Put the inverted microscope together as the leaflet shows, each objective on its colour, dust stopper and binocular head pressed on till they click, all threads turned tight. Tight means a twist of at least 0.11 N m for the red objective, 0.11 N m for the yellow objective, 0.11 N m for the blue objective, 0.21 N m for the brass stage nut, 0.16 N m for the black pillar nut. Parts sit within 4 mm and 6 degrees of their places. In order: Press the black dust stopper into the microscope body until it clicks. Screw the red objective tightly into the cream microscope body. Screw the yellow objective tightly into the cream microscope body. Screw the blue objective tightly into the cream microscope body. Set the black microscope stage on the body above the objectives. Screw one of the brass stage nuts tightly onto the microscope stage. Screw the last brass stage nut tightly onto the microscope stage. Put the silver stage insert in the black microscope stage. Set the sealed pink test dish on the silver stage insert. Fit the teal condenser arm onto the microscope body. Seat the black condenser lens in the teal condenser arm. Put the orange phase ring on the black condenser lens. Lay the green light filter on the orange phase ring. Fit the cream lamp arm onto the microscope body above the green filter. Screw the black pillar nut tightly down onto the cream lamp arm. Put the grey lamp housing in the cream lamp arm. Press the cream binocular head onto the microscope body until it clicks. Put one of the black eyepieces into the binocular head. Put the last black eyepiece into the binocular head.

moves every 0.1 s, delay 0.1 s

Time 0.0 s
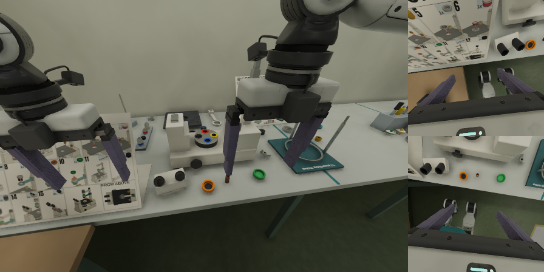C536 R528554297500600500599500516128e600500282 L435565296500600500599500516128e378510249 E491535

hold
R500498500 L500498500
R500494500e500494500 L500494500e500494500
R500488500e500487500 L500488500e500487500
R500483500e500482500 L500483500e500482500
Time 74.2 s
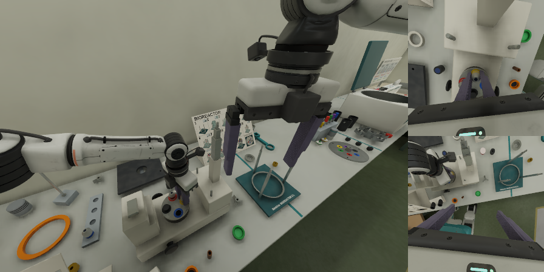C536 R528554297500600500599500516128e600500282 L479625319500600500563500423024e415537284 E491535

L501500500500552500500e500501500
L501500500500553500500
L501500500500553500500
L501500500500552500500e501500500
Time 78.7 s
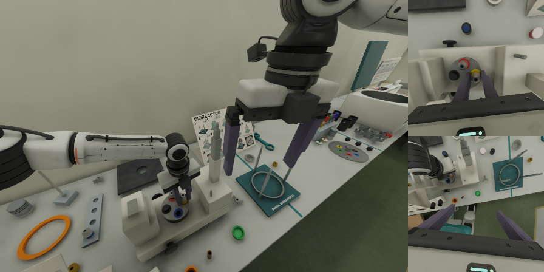C536 R528555297500600500599500516128e600500282 L479625319500600501570500571031e416535284 E491535

L500500500500447500500e501497500
L500500500500451500500
L500500500500470500500
L499500500
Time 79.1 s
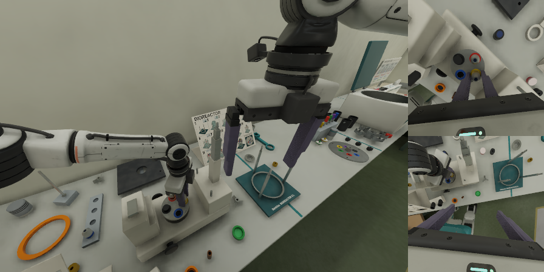C536 R528555297500600500599500516128e600500282 L479625319499600500514500599031e416534284 E491535

L499500500500499500500
L500500500500500500486
hold
hold
hold
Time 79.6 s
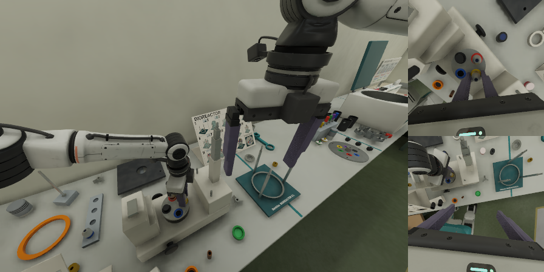C536 R528555297500600500599500516128e600500282 L479625319499600500510500599025e416534284 E491535

hold
hold
hold
L500500500500500500504
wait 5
L500500500500523500500e501497500
L500500500500545500500
L500500500500551500500
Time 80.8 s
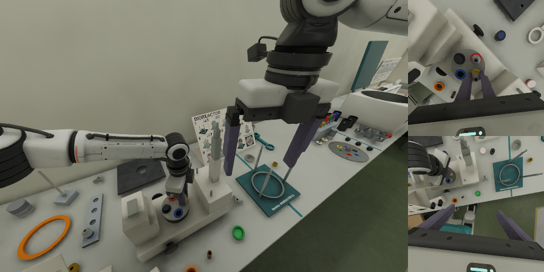C536 R528555297500600500599500516128e600500282 L479625319499600500525500597024e416534284 E491535

L500500500500552500500
L500500500500553500500e500500500
L500500500500552500500
L500500500500552500500
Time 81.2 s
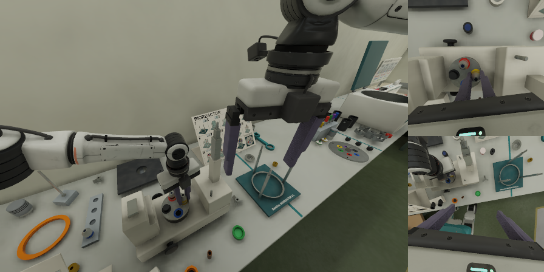C536 R528554297500600500599500516128e600500282 L479625319500600501587500550024e416535284 E491535

L500500500500552500500
L500500500500552500500e500500500
L500500500500553500500
L500500500500553500500
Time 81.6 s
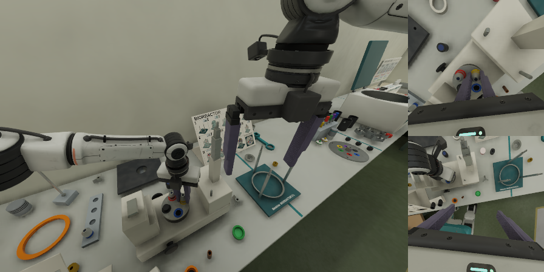C536 R528554297500600500599500516128e600499282 L479625319500600501596500473024e415535284 E491535

L501500500500552500500e500501500
L501500500500552500500
L501500500500553500500
L501500500500553500500e500501500
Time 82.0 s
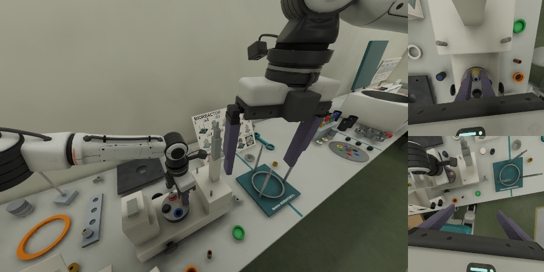C536 R528554297500600500599500516128e600499282 L479625319501600500547500412024e415536284 E491535

L501499500500552500500
L501499500500552500500
L501499500500552500500e500502500
L501499500500553500500
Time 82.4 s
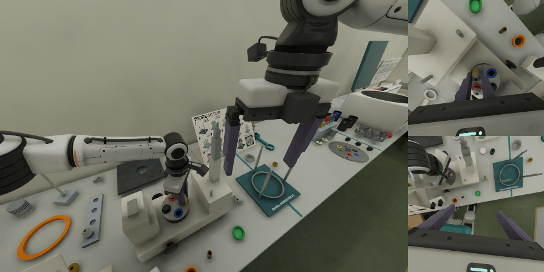C536 R528555297500600500599500516128e600500282 L479625319501600500469500405024e415538284 E491535

L500500500500500500500
hold
hold
hold
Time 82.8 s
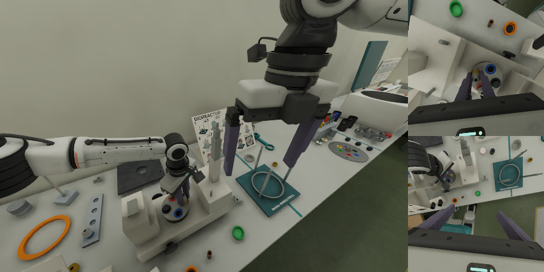C536 R528555297500600500599500516128e600500282 L479626319500600500451500413024e414539284 E491535

hold
L499500500500499500511
hold
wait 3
L500500500
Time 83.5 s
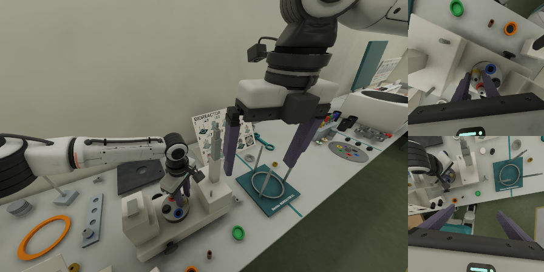C536 R528555297500600500599500516128e600500282 L478626319500600500451500413035e414539284 E491535

L501500500
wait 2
L500499500
L500494500
Re499500500 L500487500e499490500
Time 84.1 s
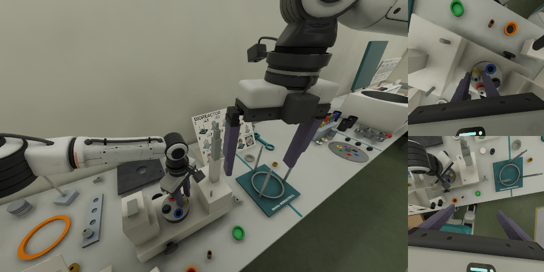C536 R528555297500600500599500516128e600500282 L479625319500600500451500413035e414539284 E491535

L500480500e498487499
L499476500e497485498
L493475498500495500500
L486475496500489500500
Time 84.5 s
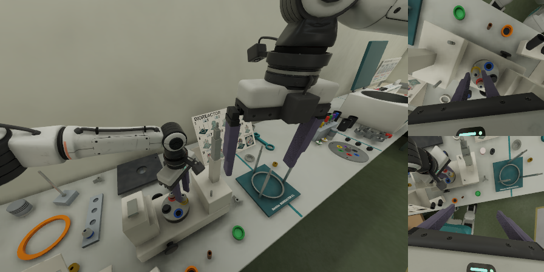C536 R528555297500600500599500516128e600499282 L478616319501600500452500412035e414534283 E491535

L478471494499483500500
L470468493499478500500
L465468491500475500500
L462471490500473500506e469483478
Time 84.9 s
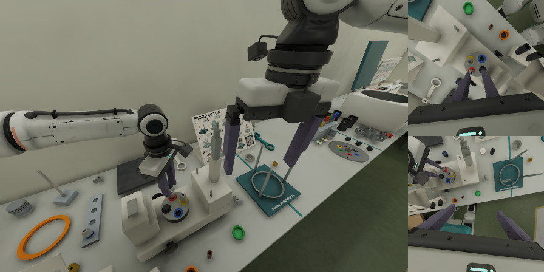C536 R528554297500600500599500516128e600500282 L467602316501600500480500402035e404527278 E491535

L459476490499473501500e470485476
L456482489499473501513e470490474
L454490488499473500500e469496471
L453495488499474500520e470499469
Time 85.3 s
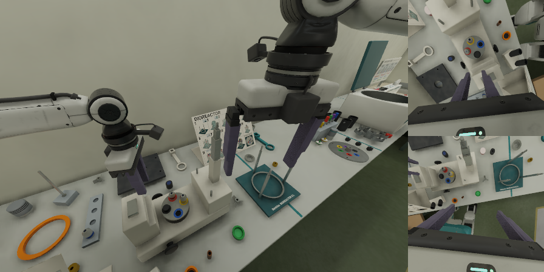C536 R528555297500600500599500516128e600500282 L448593311501600501522501402039e390521267 E491535

L453499488499474501500
L453501488499474501506
L453506489500474500500
L454512489500473500504
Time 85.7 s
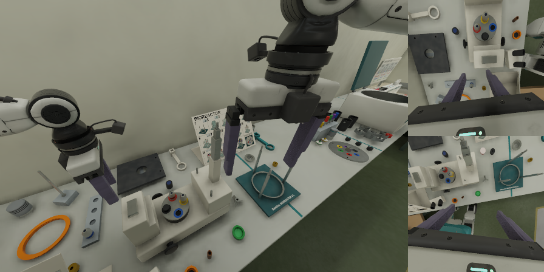C536 R528554297500600500599500516128e600500282 L427592306501600500559500419061e376522253 E491535

L457520489499472501500e482510470
L460526490499472501500e487509475
L465531492500472501500
L468536493500473501500
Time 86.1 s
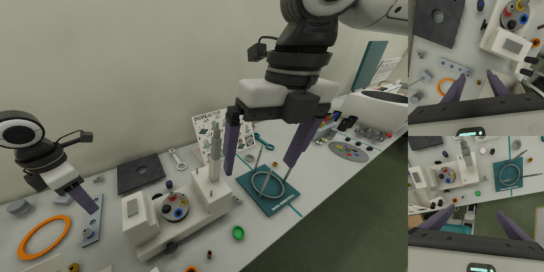C536 R528555297500600500599500516128e600500282 L408602301501600500588500452065e368527239 E491535

L471539493500474500500
L473540493500475500500
L478537494500479501500
L483532496500485501500
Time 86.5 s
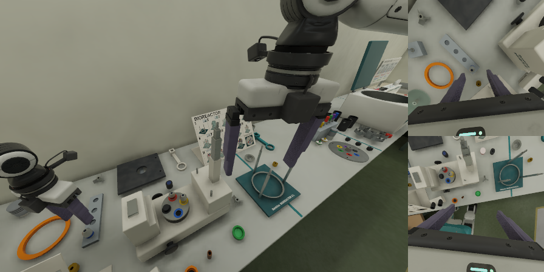C536 R528555297500600500599500516128e600500282 L396620298500600500599500490065e365534232 E491535

L491526498500491500500
L496519499
L499510500
hold
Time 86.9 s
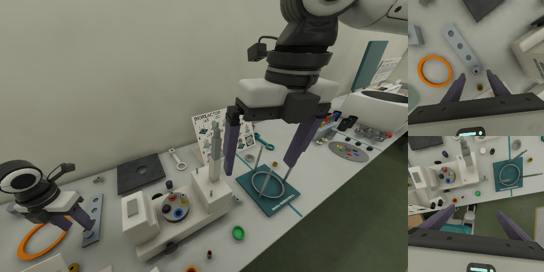C536 R528555297500600500599500516128e600500282 L392630297500600500600500501065e365538231 E491535

hold
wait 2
L501511500e501500503
L501522500501500500497e502502506
L501528500
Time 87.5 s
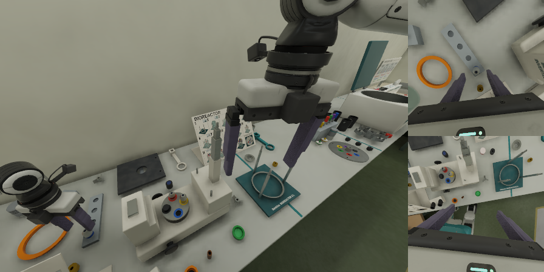C536 R528555297500600500599500516128e600500282 L392632297500600500600500501065e365538232 E491535

L501529500
L500524501
L500517500500500500478
L500509500
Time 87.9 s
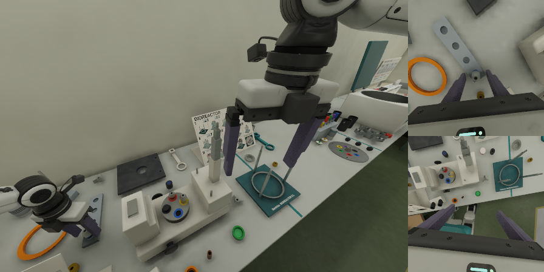C536 R528555297500600500599500516128e600500282 L392644297500600500600500501062e366541236 E491535

hold
hold
L500500499500500500477
hold
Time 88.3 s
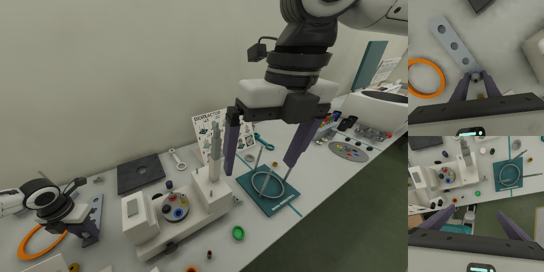C536 R528555297500600500599500516128e600500282 L392647297500600500600500501040e366542237 E491535

L500500500
hold
hold
L500500500500500500504
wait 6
L500492500
L500483500500499500500
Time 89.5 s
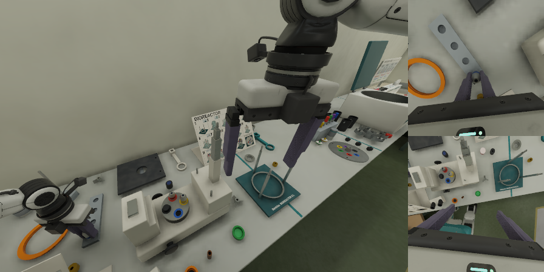C536 R528555297500600500599500516128e600500282 L392646297500600500600500501024e366542237 E491535

L504475501500498500500
L509469501500497500500
L514462502500496500500
L518455503500495500500e501486501
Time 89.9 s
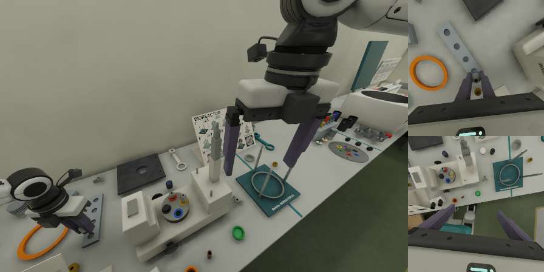C536 R528555297500600500599500516128e600500282 L395634297500600501600500505024e365539234 E491535

L520452502499494500500e502484504
L521452502499494500500e503485506
L522453502499494500500e503484506
L524454503500493500500e505483509
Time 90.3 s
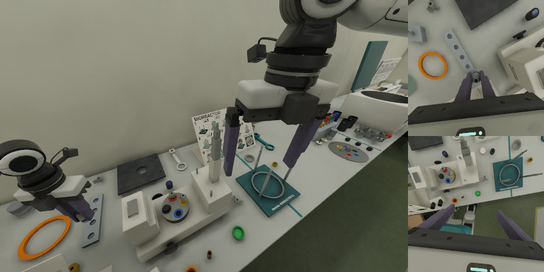C536 R528555297500600500599500516128e600500282 L404613299500600501599500514024e366533235 E491535

L529458504500493500500e508483515
L535464504499493500500e511483521
L542473505499493499500e515483526
L547481506500493499500e519485530
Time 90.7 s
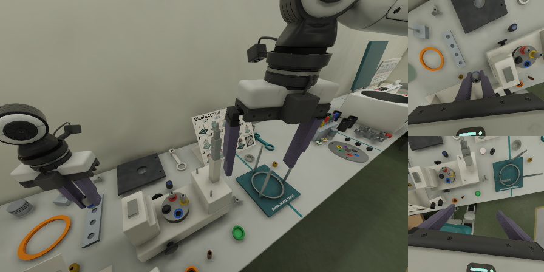C536 R528555297500600500599500516128e600500282 L418595300499600500597501525024e369525241 E491535

L549489507500493500500e523486533
L551496507500494500500e526488534
L552502506500494499500e528492533
L550508506500493499500e530496532
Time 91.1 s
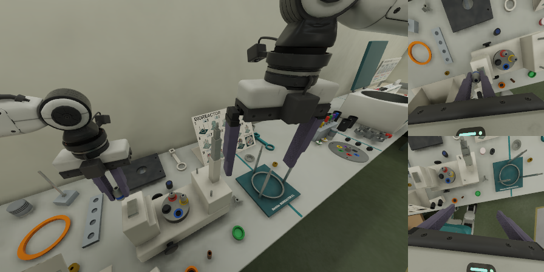C536 R528555297500600500599500516128e600500282 L440591303499600500594501534024e380519256 E491535

L548516506500493499500e531501531
L545523506501494499500e532505529
L541530505501494499500
L537535505500494499500
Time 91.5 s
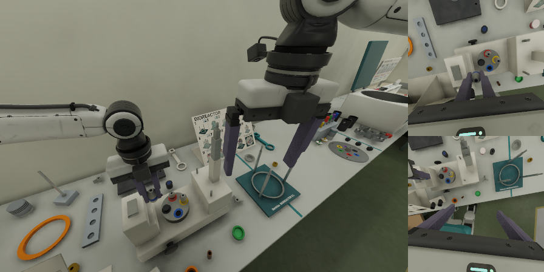C536 R528555297500600500599500516128e600500282 L461599306499600500590501544024e394518270 E491535

L531535504500494499500
L524532503501495500500
L514527502
L506520501
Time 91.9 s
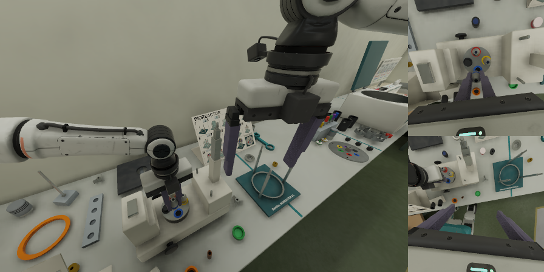C536 R528555297500600500599500516128e600500282 L474614307499600500586501551024e407526280 E491535

L502511501
hold
hold
hold
L499499500
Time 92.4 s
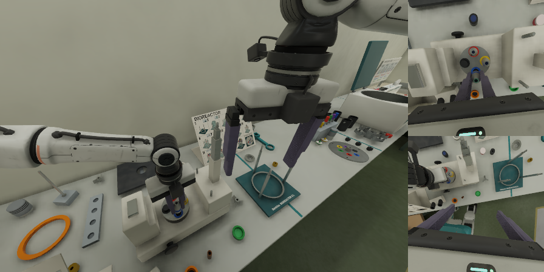C536 R528555297500600500599500516128e600500282 L475619307499600500586500551024e409529281 E491535

hold
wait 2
L500501500
L500503500e500499500
L500505500e500499500
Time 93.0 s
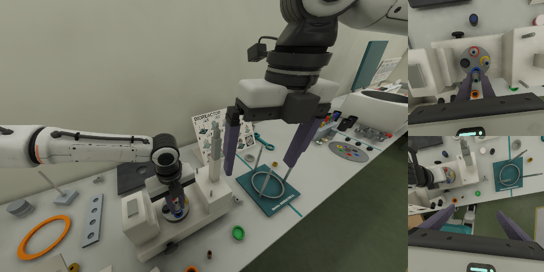C536 R528555297500600500599500516128e600500282 L475619307499600500586501551024e409529281 E491535

L500505500500500499500
L500505500
L499505500
L500505500
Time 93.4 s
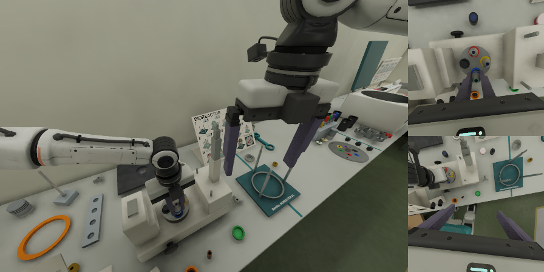C536 R528555297500600500599500516128e600500282 L475621307500600500586500551024e408530281 E491535

L500505500
L500505500
L500505500
L500504500
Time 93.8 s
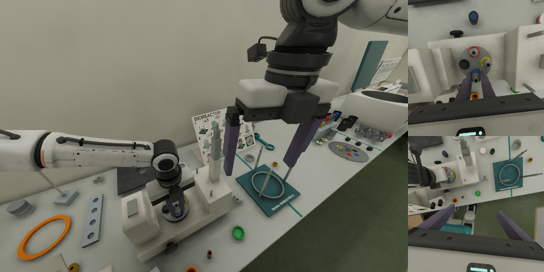C536 R528555297500600500599500516128e600500282 L475623307500600500586500551024e409531281 E491535

L500504500
L500504500
hold
hold
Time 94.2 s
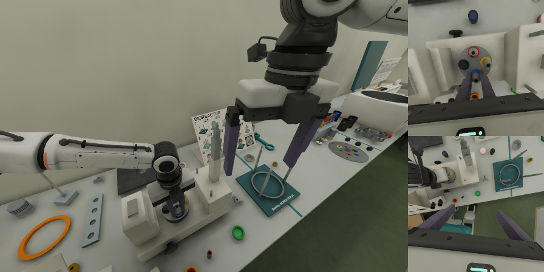C536 R528555297500600500599500516128e600500282 L475625308500600500586500551024e409532282 E491535

hold
L499504500500522500500
L499504500500544500500e500501500
L499504500500551500500e500500500
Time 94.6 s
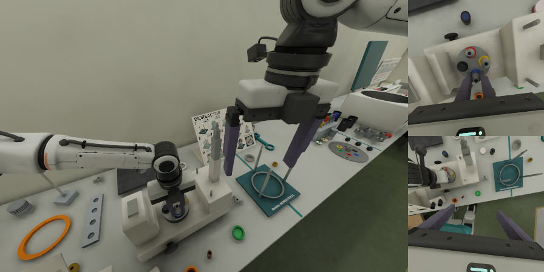C536 R528555297500600500599500516128e600500282 L475624308500600500596500530024e409532282 E491535

L499504500500552500500e499504500
L499504500500553500500e499504500
L499504500500553500500e499504500
L499503500500552500500e500502500
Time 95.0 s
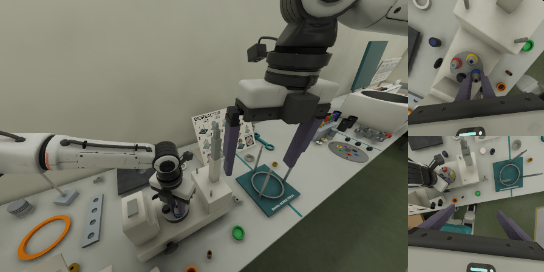C536 R528555297500600500599500516128e600500282 L475625308500600500588500452024e409533282 E491535

L498503500500552500500
L498503500500553500500
L498503500500553500500e499503500
L498503500500552500500
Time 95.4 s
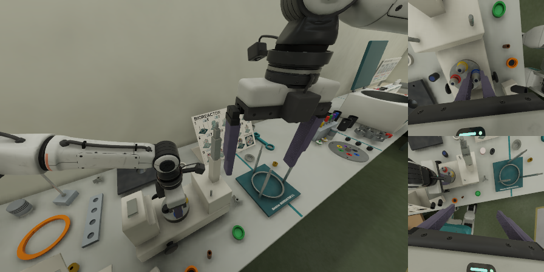C536 R528555297500600500599500516128e600500282 L475625307500600500517500402024e409533282 E491535

L498503501500552500500e500501500
L498503501500552500500
L498503501500552500500
L498503501500553500500e500500500
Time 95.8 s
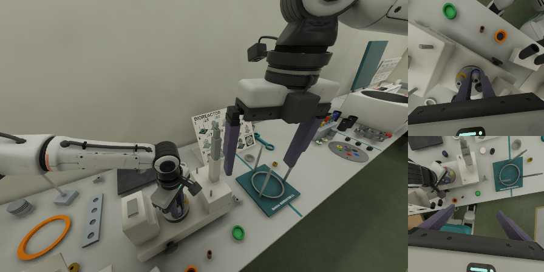C536 R528554297500600500599500516128e600500282 L475624307500600500442500418024e408534282 E491535

L498503501500553500500
L498503501500552500500
L498503502500552500500e500501500
L498503502500553500500
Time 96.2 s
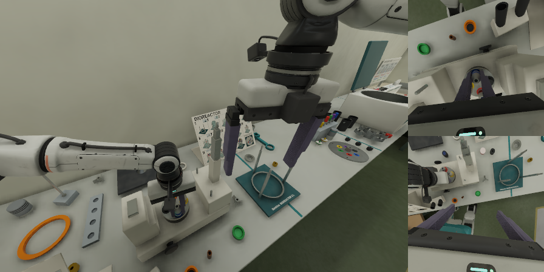C536 R528555297500600500599500516128e600500282 L475624307500600500403500475024e408534282 E491535

L499503502500553500500
L499503502500552500500e500501500
L499503502500548500500
L499503502500530500500
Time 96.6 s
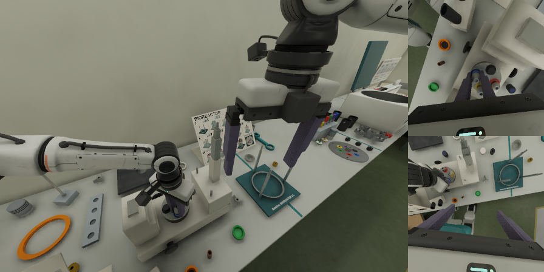C536 R528554297500600500599500516128e600500282 L475624307500600500414500551024e408534282 E491535

L499503502500511500500
hold
hold
L500500501
hold
